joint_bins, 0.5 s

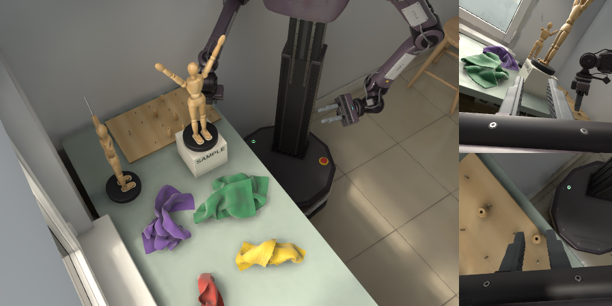R joints -31 7 6 95 -19 -85 -2, 173 -300 804, -36 -11 -93, -29 96 0, 27. L joints -21 38 -65 65 56 66 -108, 192 151 911, 64 -76 12, -72 -54 43, 30. Torso joints 933. Base. Camera 1319 219 2207, -54 -21 -82, -34 94 -2

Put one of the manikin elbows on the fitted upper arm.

139 134 118 102 133 144 131 64 128 128 128 128 128 128 128 69 128 128 128 128
